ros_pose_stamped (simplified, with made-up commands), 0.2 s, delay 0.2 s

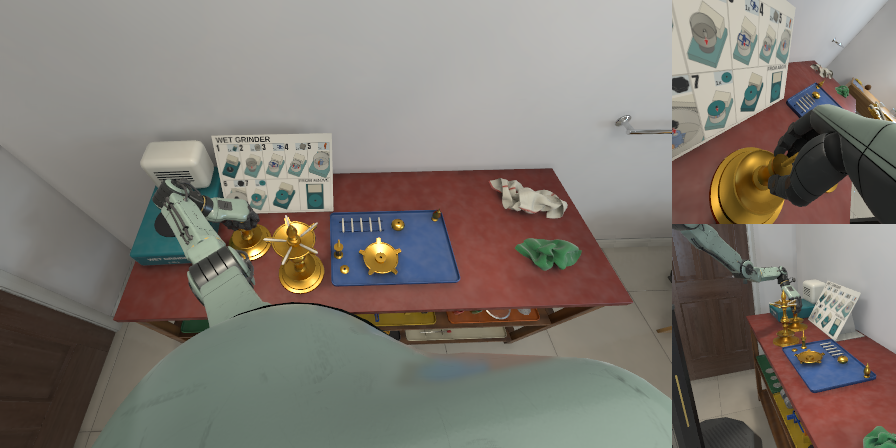R 708 51 120, 1 -1 -100, -10 -99 1, 25, tips 21 32 148, 31 76 149, 8 75 149, -14 52 67. Base. Head -23 57. Camera 96 -27 939, 50 -22 -84, -40 -92 0
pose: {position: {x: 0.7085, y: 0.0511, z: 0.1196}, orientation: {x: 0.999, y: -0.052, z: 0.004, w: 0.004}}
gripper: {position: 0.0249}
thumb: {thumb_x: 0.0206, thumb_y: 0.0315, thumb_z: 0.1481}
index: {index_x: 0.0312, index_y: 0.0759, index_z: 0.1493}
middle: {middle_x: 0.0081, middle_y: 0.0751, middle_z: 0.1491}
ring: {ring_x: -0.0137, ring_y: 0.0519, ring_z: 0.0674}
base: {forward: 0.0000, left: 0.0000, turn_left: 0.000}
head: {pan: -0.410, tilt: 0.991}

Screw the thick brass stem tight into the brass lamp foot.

pose: {position: {x: 0.7072, y: 0.0508, z: 0.1205}, orientation: {x: 1.000, y: -0.009, z: 0.001, w: 0.000}}
gripper: {position: 0.0267}
thumb: {thumb_x: 0.0206, thumb_y: 0.0305, thumb_z: 0.1481}
index: {index_x: 0.0307, index_y: 0.0764, index_z: 0.1493}
middle: {middle_x: 0.0082, middle_y: 0.0762, middle_z: 0.1492}
ring: {ring_x: -0.0137, ring_y: 0.0520, ring_z: 0.0674}
